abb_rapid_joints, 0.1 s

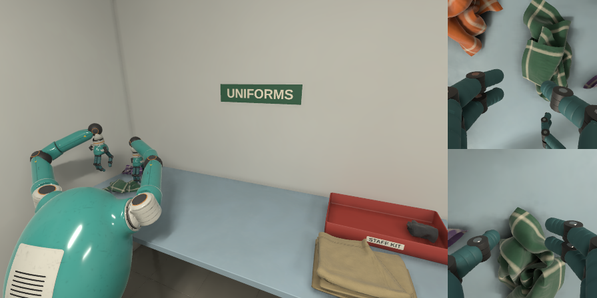R joints 136 14 -75 37 96 -99 -129, 600 97 87, 0 0 -100, -100 -3 0, 49, tips 0 -34 146, 12 33 147, -12 33 147. L joints 129 82 -62 100 -73 107 42, 511 261 189, 9 -2 -100, 98 -17 9, 40, tips 0 29 146, 12 -28 147, -12 -28 147. Torso joints 303. Base. Camera -655 -737 735, 92 22 -32, 22 -98 -3
T_ROB_R: MoveAbsJ [136.1,14.0,-74.5,36.6,96.3,-99.0,-128.8], vmax, fine, tool0;
T_ROB_R: g_MoveTo 49.2;
T_ROB_R: Set_thumb [0.0,-33.6,145.6];
T_ROB_R: Set_index [11.5,32.6,147.0];
T_ROB_R: Set_middle [-11.5,32.7,147.0];
T_ROB_L: MoveAbsJ [128.8,81.8,-62.5,99.8,-72.7,107.4,41.9], vmax, fine, tool0;
T_ROB_L: g_MoveTo 40.1;
T_ROB_L: Set_thumb [0.0,29.0,145.8];
T_ROB_L: Set_index [11.5,-28.1,146.6];
T_ROB_L: Set_middle [-11.5,-28.3,146.8];
Set_torso [302.7];
Set_base [0.0,0.0,0.0];

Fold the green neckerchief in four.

T_ROB_R: MoveAbsJ [134.0,10.7,-74.7,32.1,94.9,-97.1,-132.9], vmax, fine, tool0;
T_ROB_R: g_MoveTo 49.7;
T_ROB_R: Set_thumb [0.0,-33.9,145.6];
T_ROB_R: Set_index [11.5,33.0,147.0];
T_ROB_R: Set_middle [-11.5,33.1,147.1];
T_ROB_L: MoveAbsJ [129.1,82.8,-62.0,99.1,-72.5,108.5,40.6], vmax, fine, tool0;
T_ROB_L: g_MoveTo 40.0;
T_ROB_L: Set_thumb [0.0,29.3,145.8];
T_ROB_L: Set_middle [-11.5,-29.2,146.7];
Set_base [-0.1,-0.1,0.0];
